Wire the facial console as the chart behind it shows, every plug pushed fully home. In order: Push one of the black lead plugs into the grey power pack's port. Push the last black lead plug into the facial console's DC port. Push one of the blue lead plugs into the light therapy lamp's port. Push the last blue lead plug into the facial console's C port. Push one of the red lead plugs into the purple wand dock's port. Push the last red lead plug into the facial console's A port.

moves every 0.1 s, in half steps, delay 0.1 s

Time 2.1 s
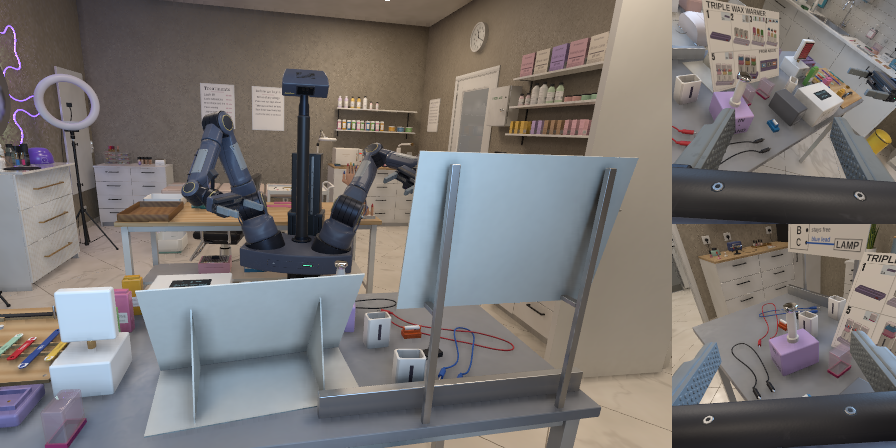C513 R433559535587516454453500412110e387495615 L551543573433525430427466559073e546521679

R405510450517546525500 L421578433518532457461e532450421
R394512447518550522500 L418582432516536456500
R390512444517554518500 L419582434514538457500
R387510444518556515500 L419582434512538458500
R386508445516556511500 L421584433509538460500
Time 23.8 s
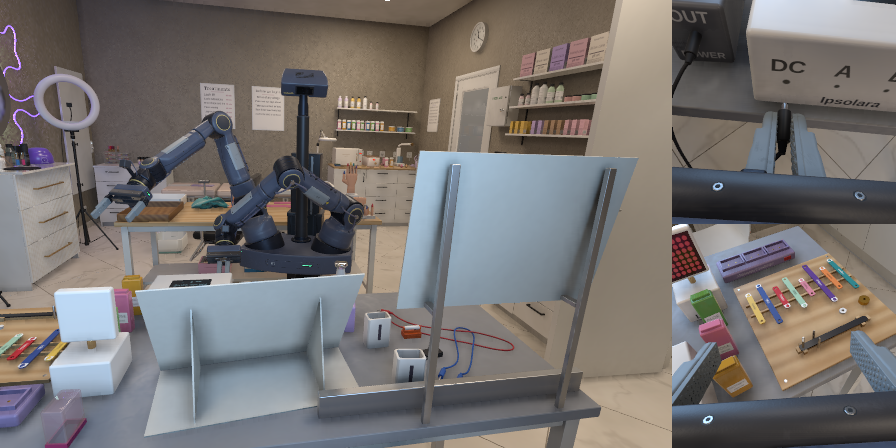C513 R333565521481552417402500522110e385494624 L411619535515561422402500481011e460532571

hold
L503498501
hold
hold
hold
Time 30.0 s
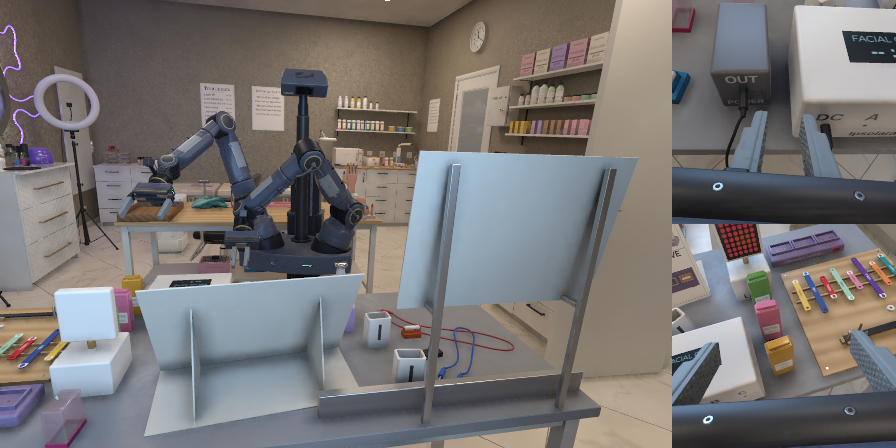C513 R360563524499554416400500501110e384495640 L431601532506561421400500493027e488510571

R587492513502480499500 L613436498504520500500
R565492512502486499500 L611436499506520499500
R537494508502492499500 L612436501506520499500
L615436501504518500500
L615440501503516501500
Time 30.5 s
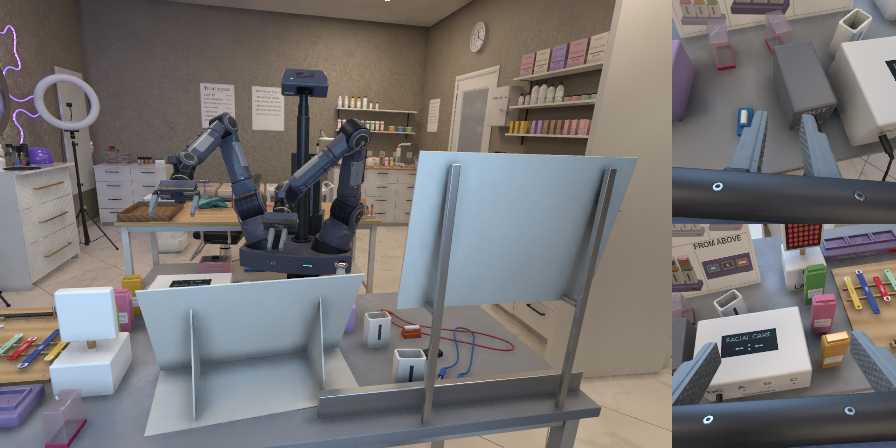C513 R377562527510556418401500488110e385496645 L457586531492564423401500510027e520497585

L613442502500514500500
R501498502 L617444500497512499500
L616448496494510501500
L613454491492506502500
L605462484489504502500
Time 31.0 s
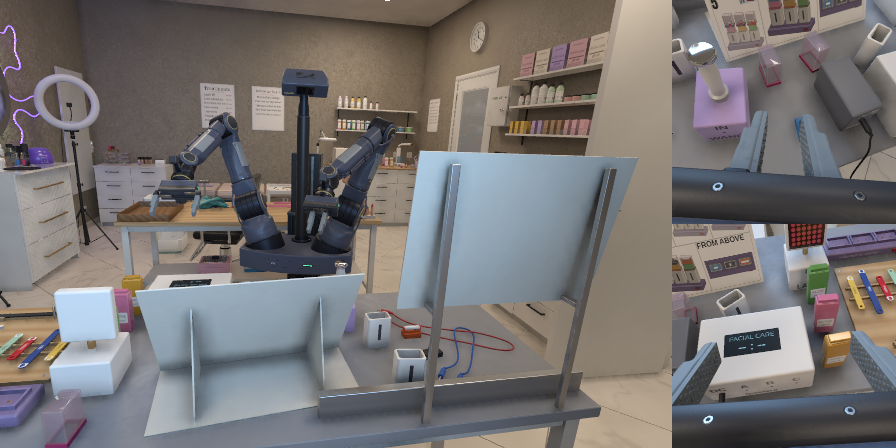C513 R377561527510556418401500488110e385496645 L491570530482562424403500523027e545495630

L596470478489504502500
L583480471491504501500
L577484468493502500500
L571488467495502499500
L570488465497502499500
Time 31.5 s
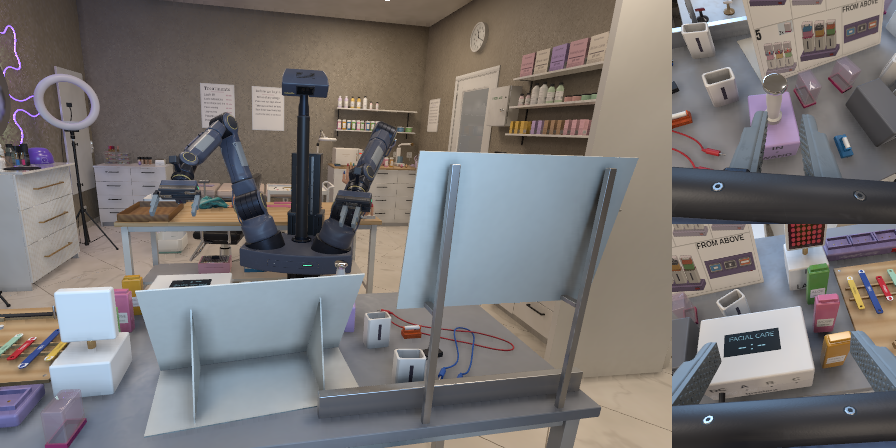C513 R377561527510556418401500488110e385496645 L514564523478556420403500526027e551499637

L568490462
L566490463500502500500
L562486470499504498500
L549488480502504499500e551536493
L527494491502502499500e533524497
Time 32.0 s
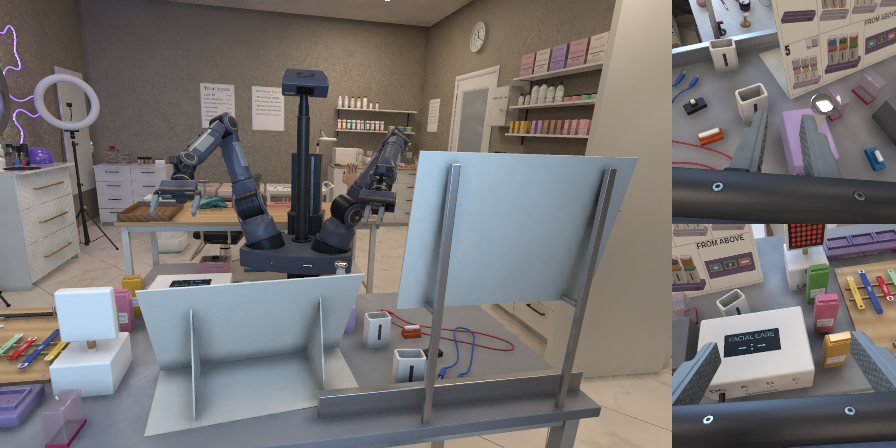C513 R377562527510556418401500488110e385496645 L530561514476555420404500529027e564507633

Le509506499
L499498503
hold
hold
hold
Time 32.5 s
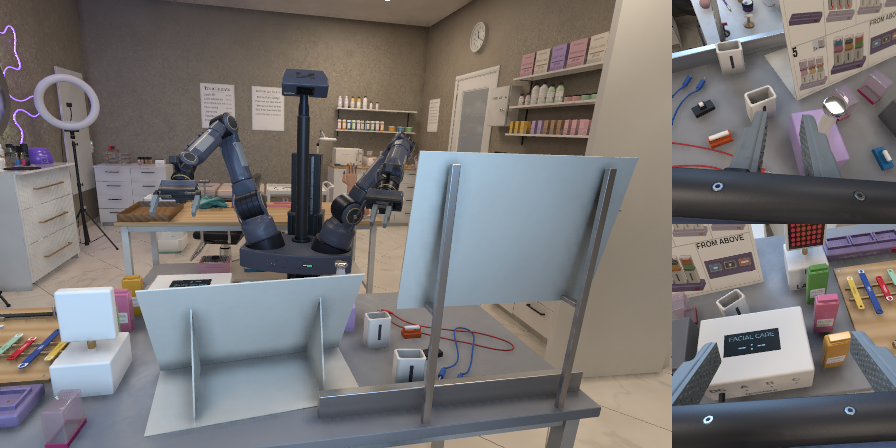C513 R377561527510556418401500488110e385496645 L532561513476556421404500529027e566508633

L498500504
R499498503
hold
R501498502
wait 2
B502505506
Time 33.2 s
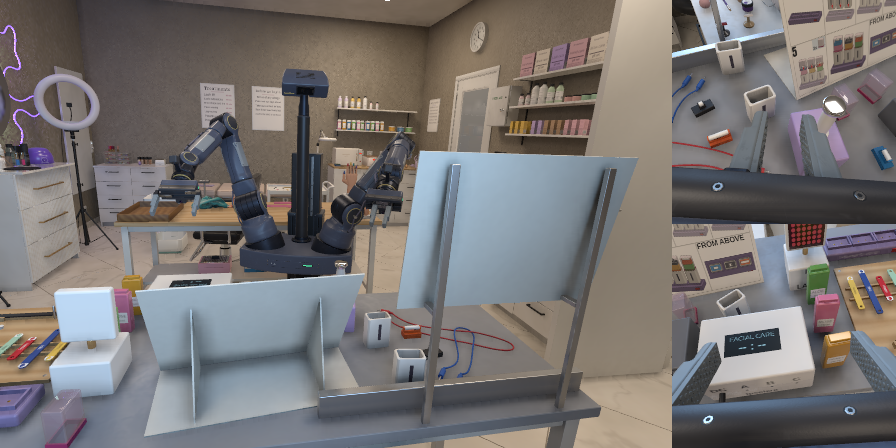C513 R377561527510556418401500488110e385496645 L532561514476556421404500529027e565508633

B505515517
B508526529
B512537542
B514546552
B516555561
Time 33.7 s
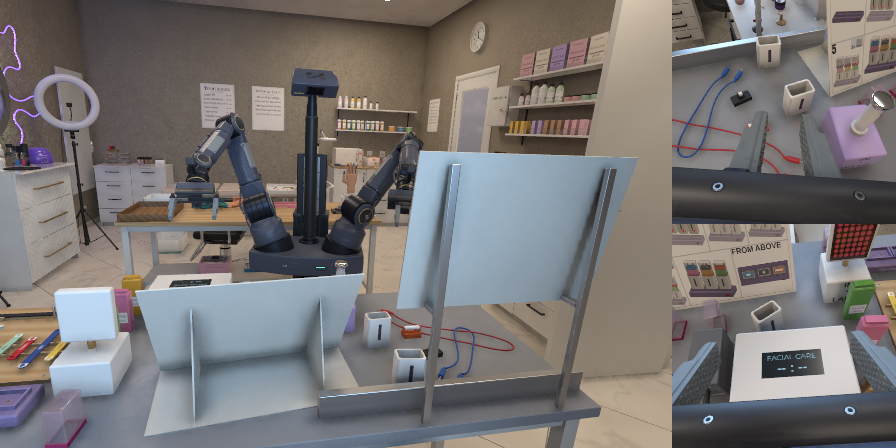C513 R406561511520556420403500476110e400496629 L561561517486556418402500517027e580508640

B517560567
B518563572
B518564572
B518565573
B518561569
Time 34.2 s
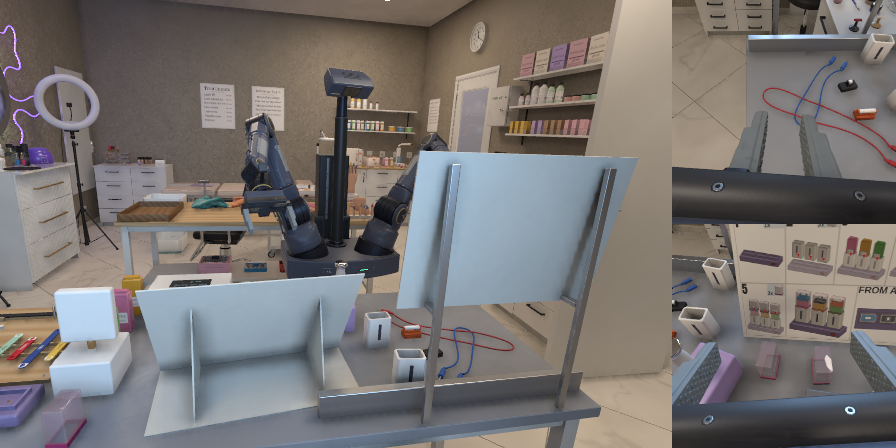C513 R467561492538556426411500455110e429496608 L616561533505556417400500495027e604508654

L499498503 B517556564
B514546552
B511538543
B509528532
B506517519
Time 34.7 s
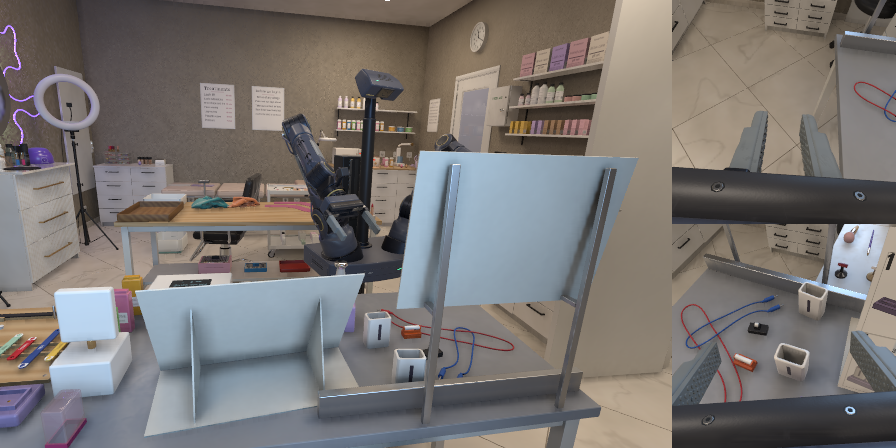C513 R525561487552556436422500437110e467496591 L662561558522556420403500474027e627508677

hold
hold
hold
hold
hold
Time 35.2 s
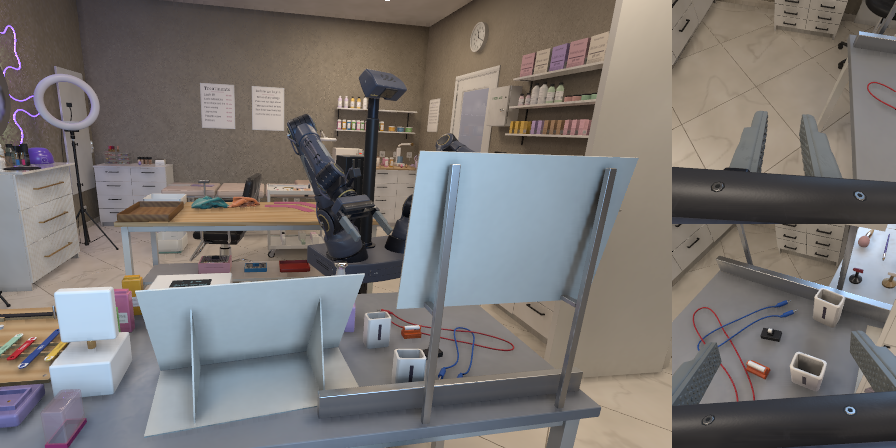C513 R527561487553556436423500436110e469496590 L664561560523556420404500473027e628508678

hold
hold
R507514489501506502460
R519530477501514502460
R527542468503518501460
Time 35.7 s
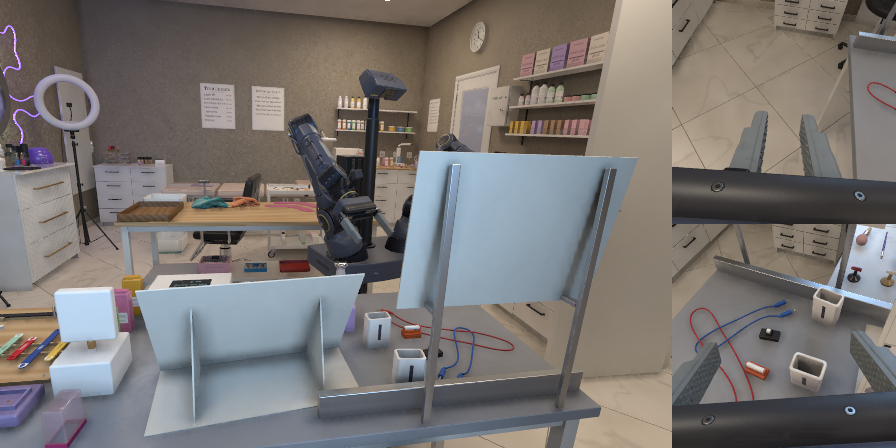C513 R529564484550557434420500440109e472495586 L664561560523556420404500473027e628508678

R530546464501520502500
R531552458501524502460
R542566449504534502460e570504410
R554580438508546502461e602510393
R559588435515556505500e634520392
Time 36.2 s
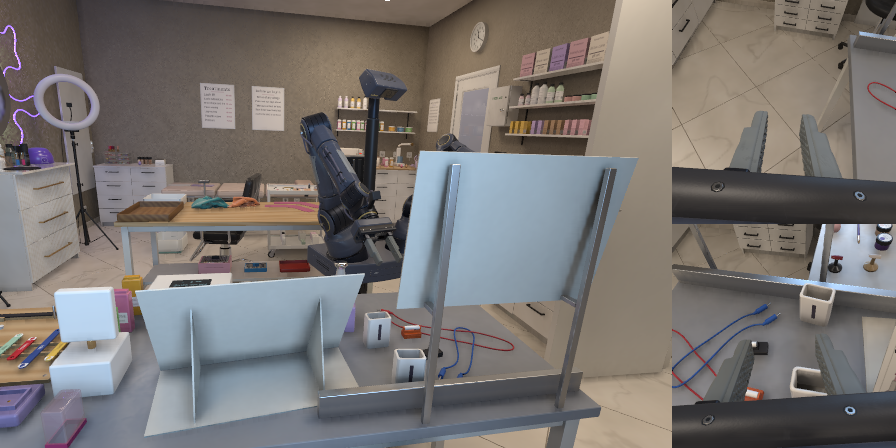C513 R538577474534559427409501458045e482494572 L664561560523556420404500473027e628508678

R564578439516556507500e642532411
R561568443519556505500e623550413
R564570443524556502500e605568410
R563572442530552499500e589584407
R561572443532548495500
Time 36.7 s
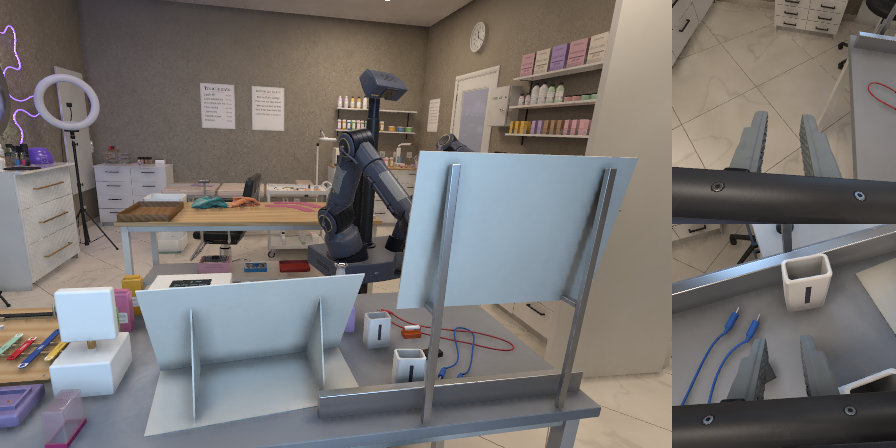C513 R555598457494573432400500509027e515505545 L665561560523556420404500473027e628508678

R554564447533544492500
R547554454533540489500
R536542462530532487500
R523532472522524487500
R511518484512514493500
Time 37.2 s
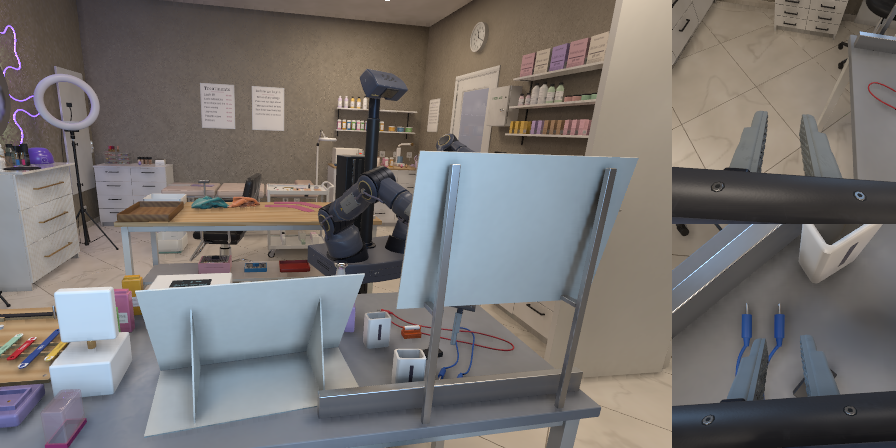C513 R567614444481590462410499543027e530533525 L665561560523556420404500473027e628508679

R503506493503506498500
R499498498
hold
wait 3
R497496499
hold
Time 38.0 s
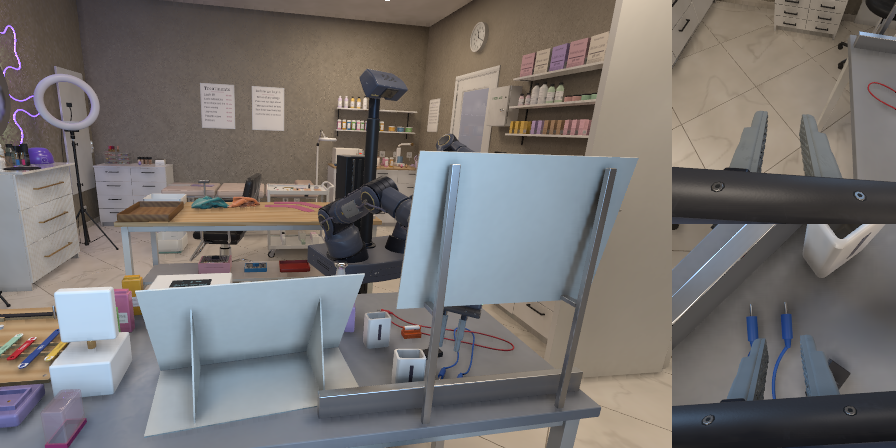C513 R568615443481592466412500547027e532540522 L665561560523556420404500473027e628508679

hold
hold
R492518495
R486538488499502498500
R485554486
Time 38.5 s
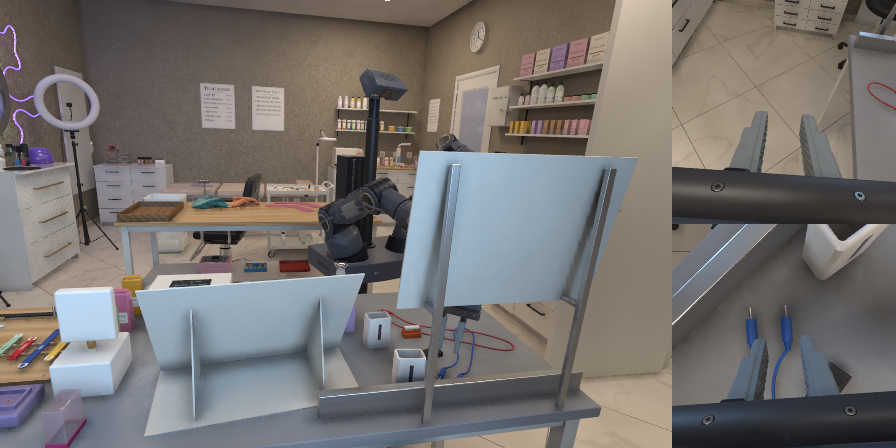C513 R567619441481592466412500548027e532542521 L665561560523556420404500473027e628508679

R489556490499502498500
R492550495
R497534499500502500500
R498518501
hold
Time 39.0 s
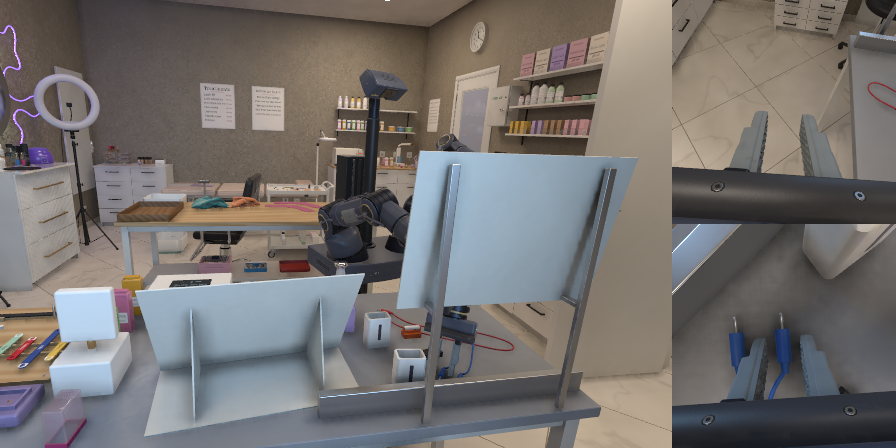C513 R566630439481592466413500549027e533549518 L665561560523556420404500473027e628508679

hold
R497500499500500500473
hold
hold
hold
hold
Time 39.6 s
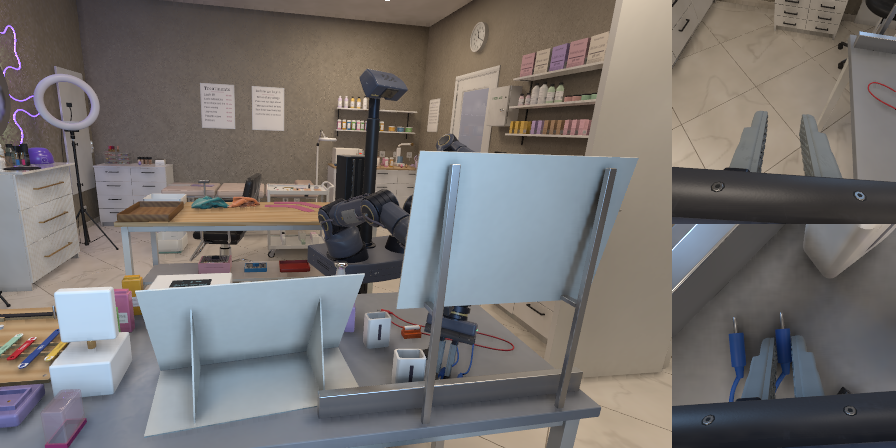C513 R566630439481592466413500549011e533549518 L665561560523556420404500473027e628508678

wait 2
R498492501
R498484501
R498470501
R499466503
R499476503
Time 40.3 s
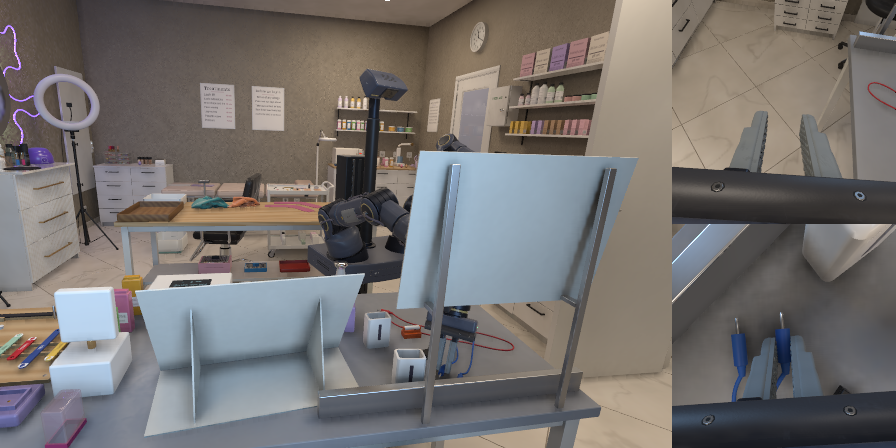C513 R566627439481592466413500549011e532547519 L665561560523556420404500473027e628508679

hold
hold
hold
R502478508496498500500
R509456518492496502500
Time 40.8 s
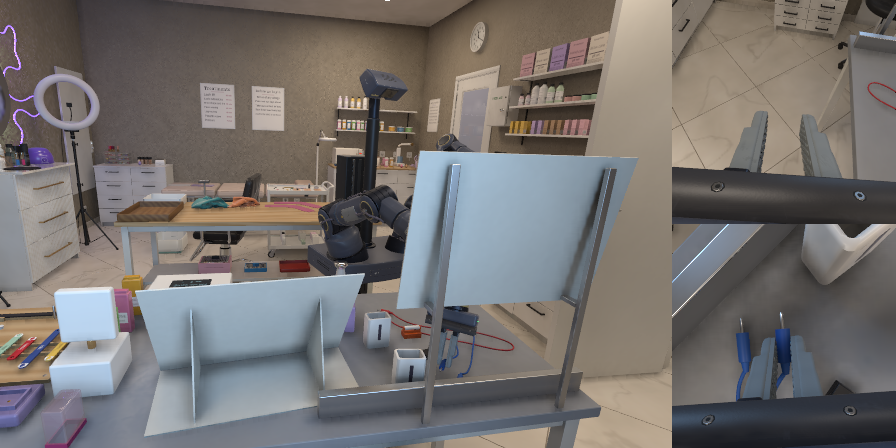C513 R566624439481592466413500549011e532546519 L665561560523556420404500473027e628508679

R517436529488494507500
R524430540485494509500e517434544
R530420550482492509500e518426554
R532414558480490510500
R533412559482488509500
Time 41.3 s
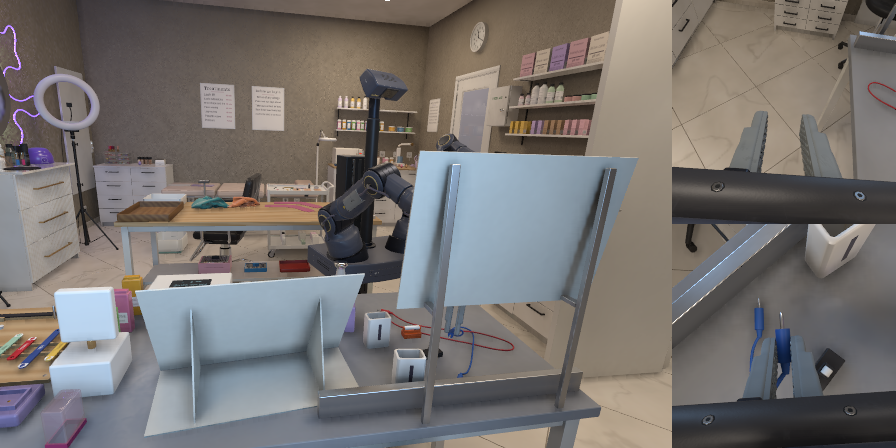C513 R572606449478585452410501543011e534530528 L665561560523556420404500473027e628508679

R534414561484488507500
R533414564485488506500
R532416565487488505500
R531418563489488504500
R531416568490488503500
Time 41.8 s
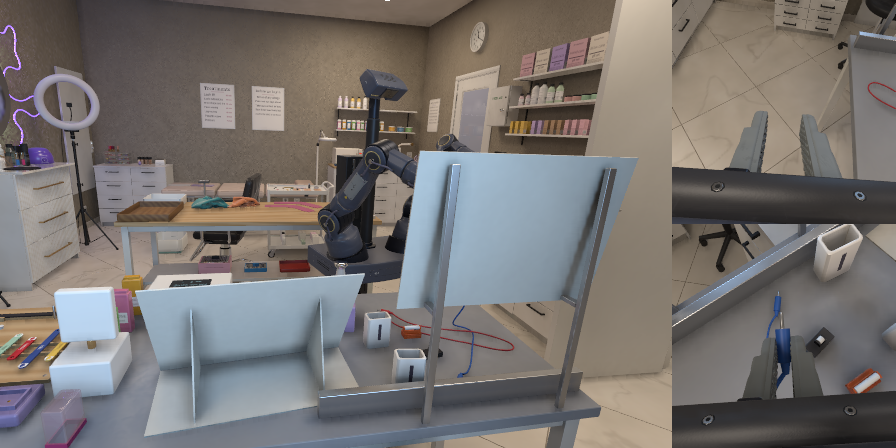C513 R582584465480576438405501532011e534513544 L665561560523556420404500473027e628508679

R531416568490488503500
R528418567492488502500
R528420567494488501500
R528418570494488501500
R524418567497490502500
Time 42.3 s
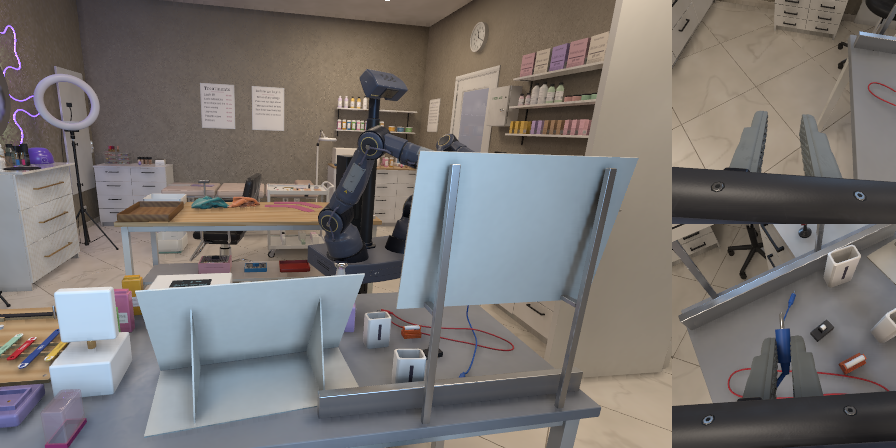C513 R591560485486570430402501520011e530502558 L665561560523556420404500473027e628508678

R520412569498492501500
R511412566496494500500
R504410565491490501500
R499408566489488502500
R497412565489488502500
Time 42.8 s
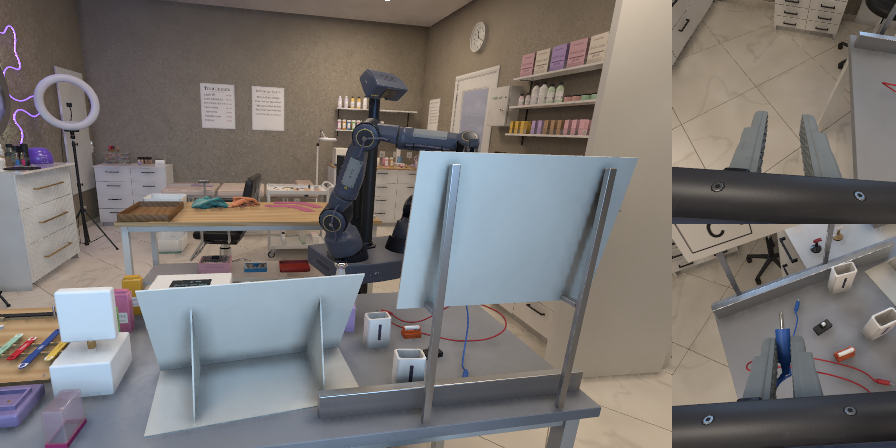C513 R594539501491566426401501512011e525497566 L665561560523556420404500473027e628508678

R499410566488488500500e476482538
R499412566488488500500e479484536
R498410567489488502500e482488532
R498410567489488502500
R499410568488488500500
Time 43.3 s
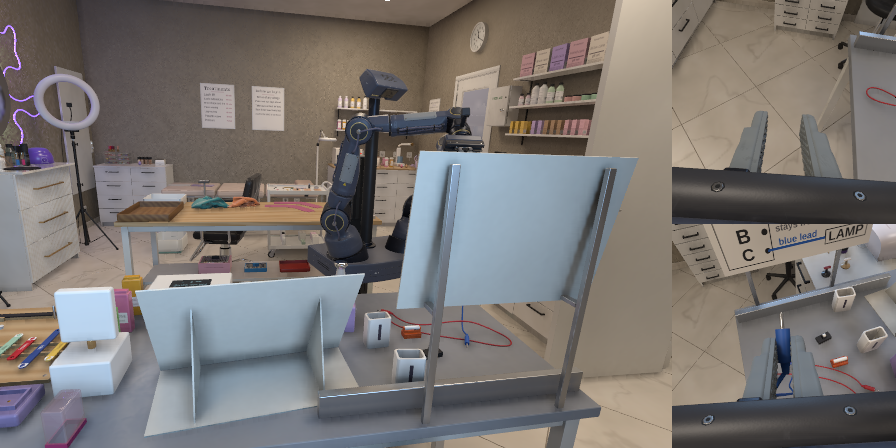C513 R595516518499559419400500501011e519493575 L665561560523556420404500473027e628508678

R499412566489490497500
R499424557490492499500
R499434549491492501500
R499450538493494500500
R499462529495496499500
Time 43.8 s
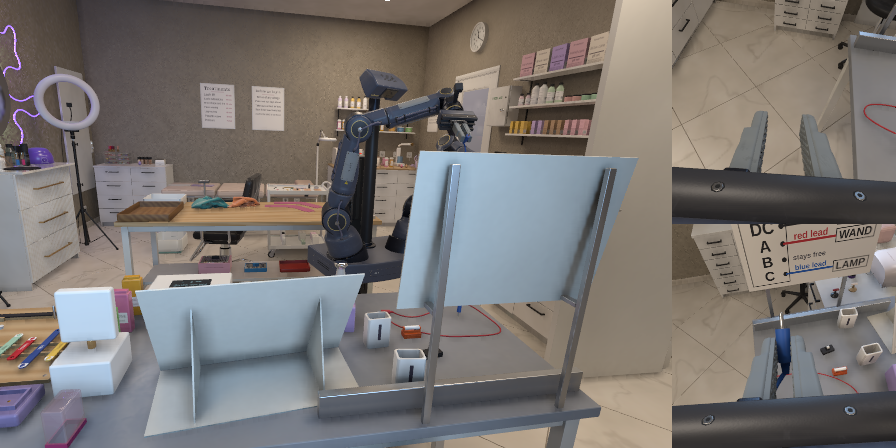C513 R596496533507552415400500492011e518492581 L665561560523556420404500473027e628508678

R498478515
hold
hold
hold
hold
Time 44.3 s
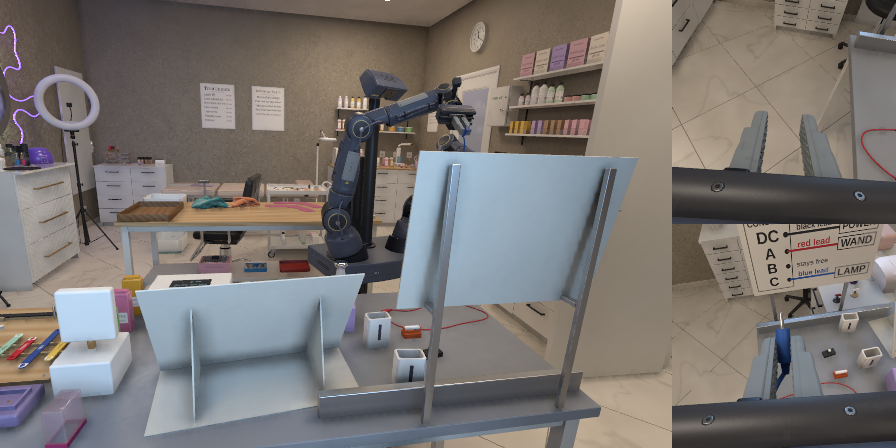C513 R596492536508550414400500491011e518491582 L665561560523556420404500473027e628508678

hold
R495500499
hold
hold
hold
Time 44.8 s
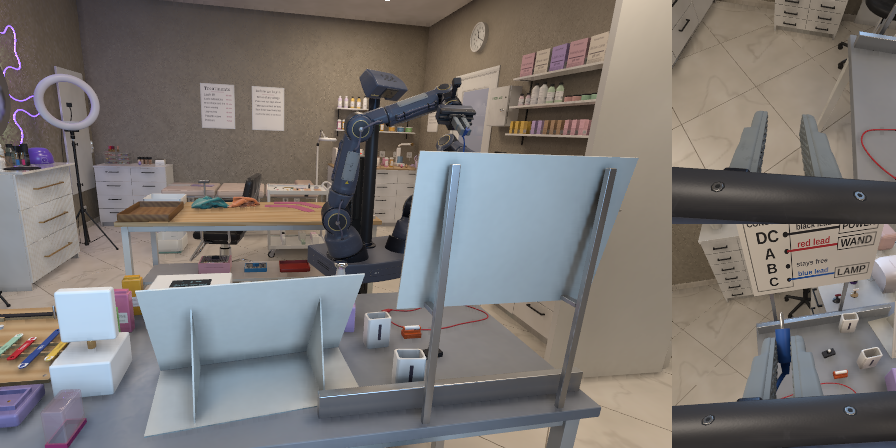C513 R596493536508550414400500491011e518491582 L665561560523556420404500473027e628508678

hold
hold
hold
hold
hold
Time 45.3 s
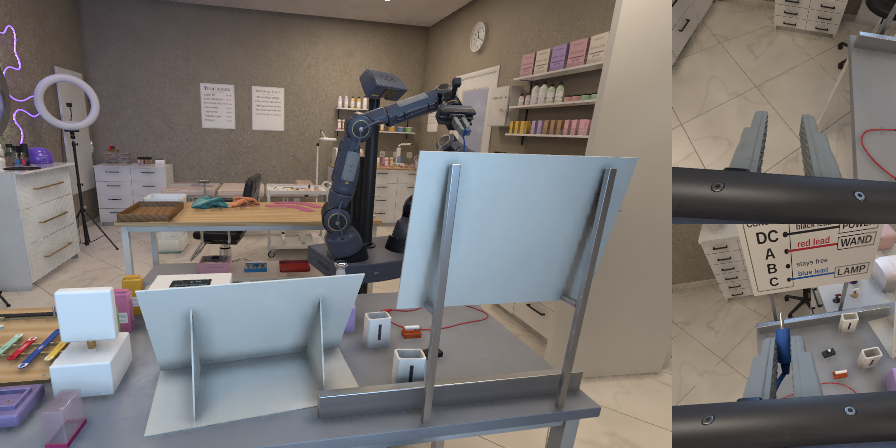C513 R596493536508550414400500491011e518491582 L665561560523556420404500473027e628508678

hold
hold
hold
hold
hold
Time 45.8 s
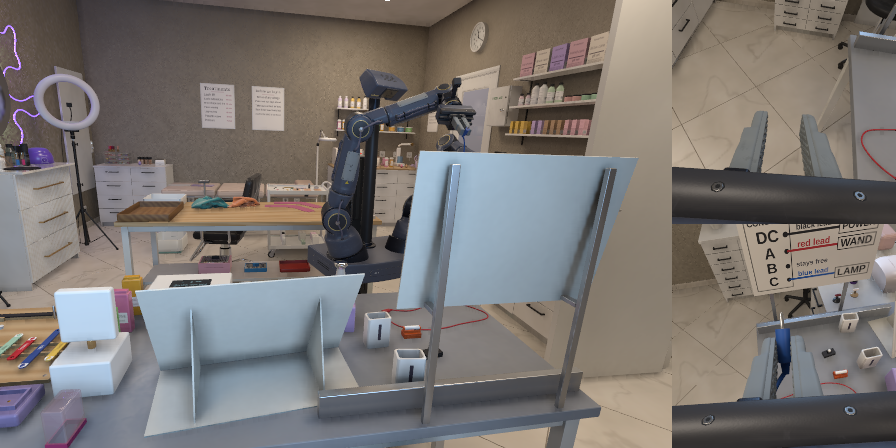C513 R596493536508550414400500491011e518491582 L665561560523556420404500473027e628508678

hold
hold
hold
hold
hold
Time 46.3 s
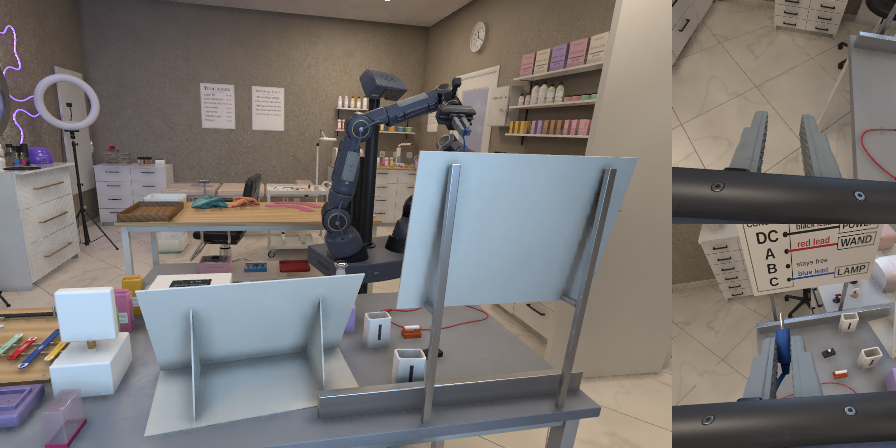C513 R596493536508550414400500491011e518491582 L665561560523556420404500473027e628508678

hold
hold
hold
hold
hold
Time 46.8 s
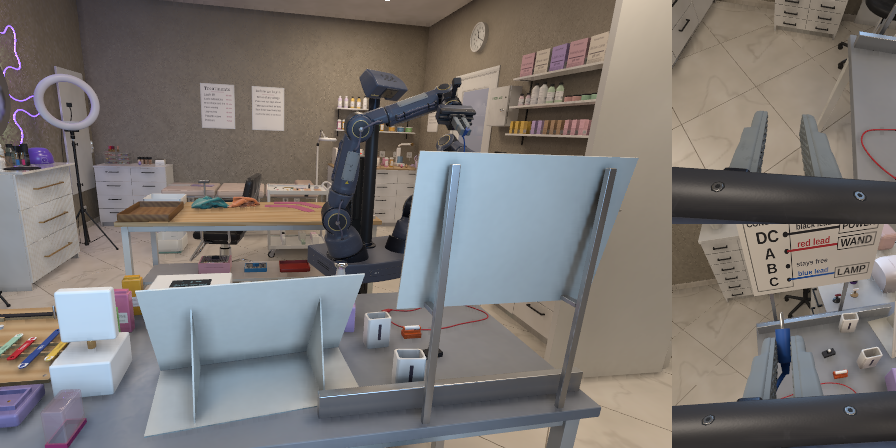C513 R596493536508550414400500491011e518491582 L665561560523556420404500473027e628508678

hold
hold
hold
hold
hold
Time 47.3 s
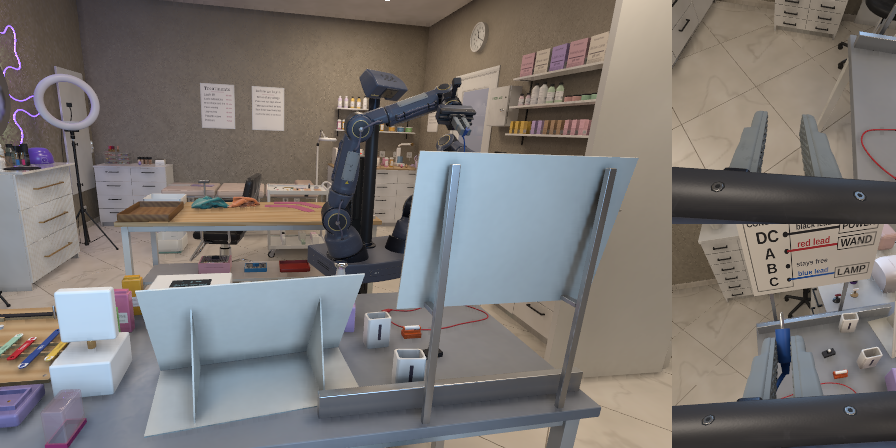C513 R596493536508550414400500491011e518491582 L665561560523556420404500473027e628508678

hold
hold
hold
hold
hold
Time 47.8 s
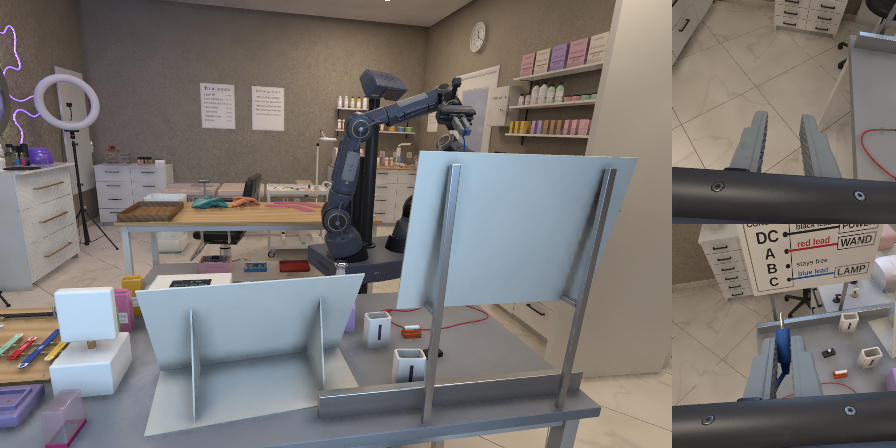C513 R596493536508550414400500491011e518491582 L665561560523556420404500473027e628508678

hold
hold
hold
hold
hold
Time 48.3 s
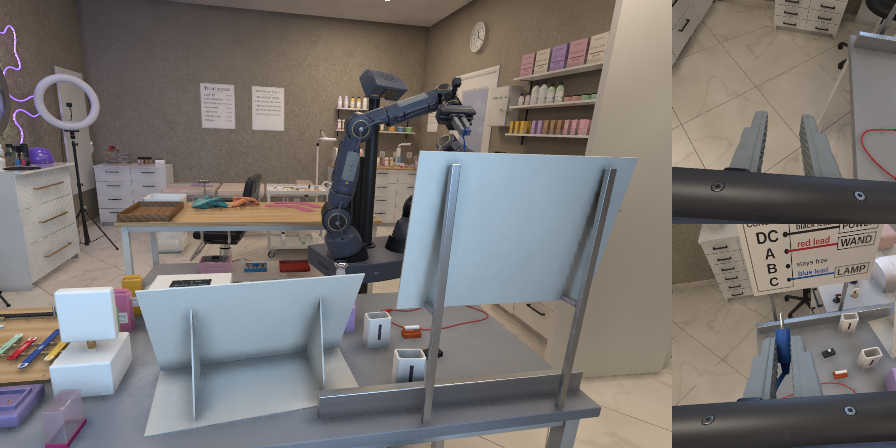C513 R596493536508550414400500491011e518491582 L665561560523556420404500473027e628508678

hold
hold
hold
hold
hold
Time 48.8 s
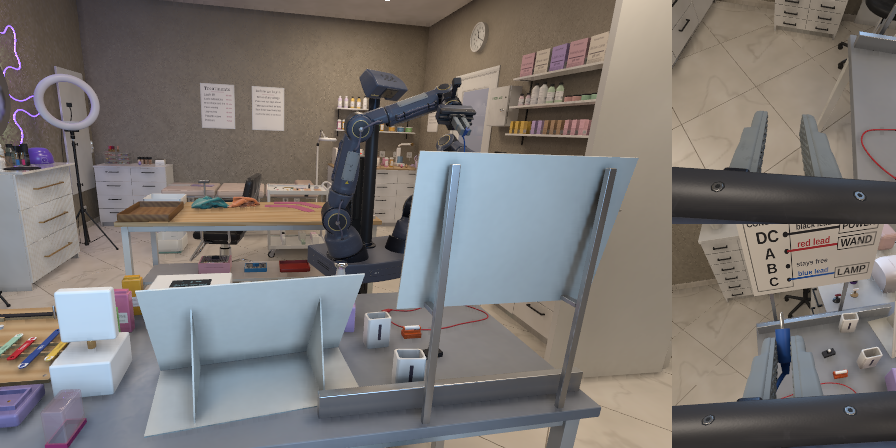C513 R596493536508550414400500491011e518491582 L665561560523556420404500473027e628508678

hold
hold
hold
hold
hold
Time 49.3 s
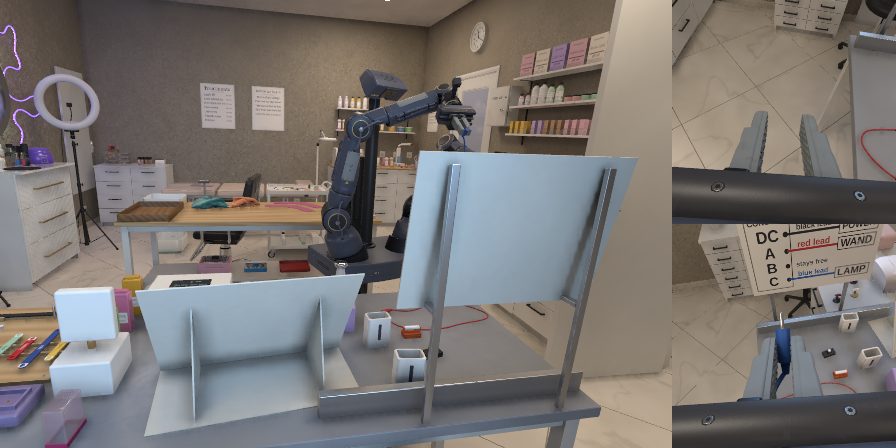C513 R596493536508550414400500491011e518491582 L665561560523556420404500473027e628508678

hold
hold
hold
hold
hold
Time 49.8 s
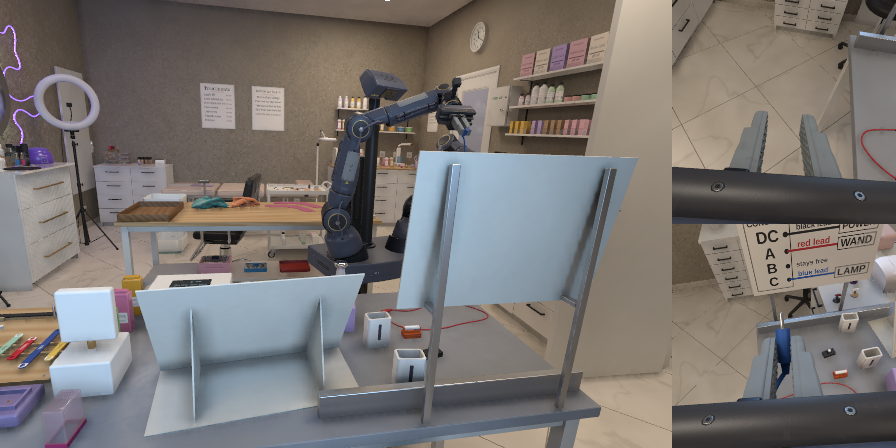C513 R596493536508550414400500491011e518491582 L665561560523556420404500473027e628508678

R493500500
R476508498
R456516496502502499500
R439530492504506500500
R429544491507510500500
R424556489510514501500
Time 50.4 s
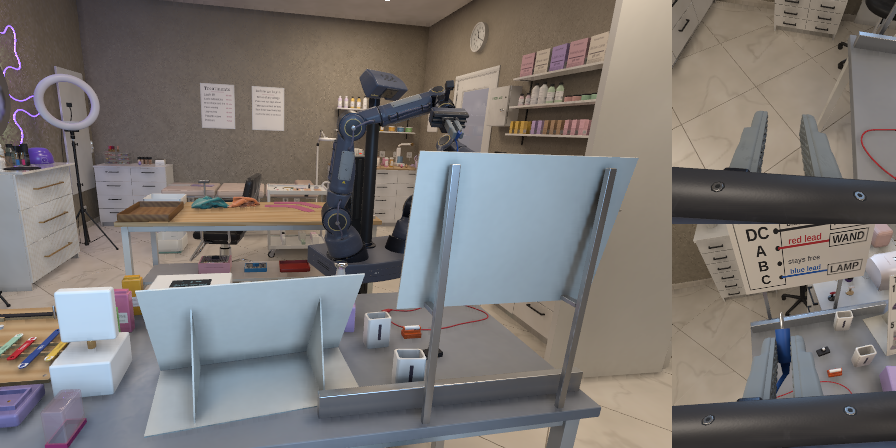C513 R586498534506551414400501494011e507490581 L665561560523556420404500473027e628508678

R421560489510516501500
R417562489509518499500
R418562491507518500500
R419562493505518501500
R420562491504518500500
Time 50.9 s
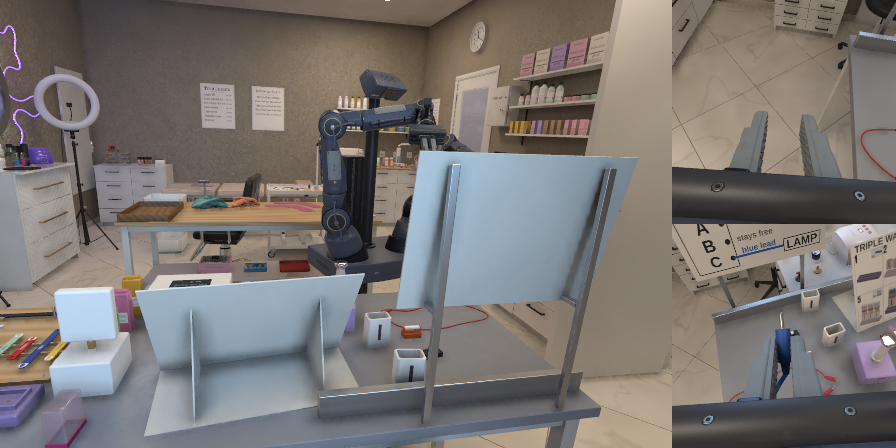C513 R568512532495557418400501507011e494491579 L665561560523556420404500473027e628508678

R420562494503520498500
R421564496503520501500
R422564498503520501500
R422564498502520499500
R422564498500518500500
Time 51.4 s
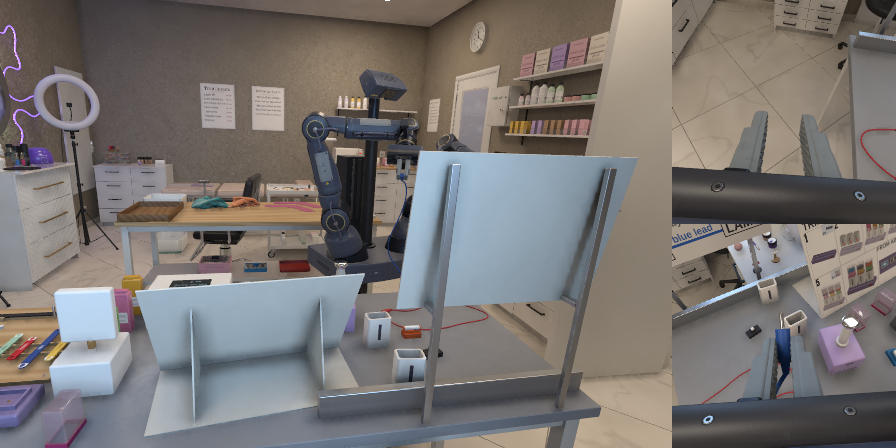C513 R548529530481559421403500524011e481493579 L665561560523556420404500473027e628508678

R424564497500516500500
R424566494503514501500
R429566491504512500500
R430570488506514499500
R433570489507518496500
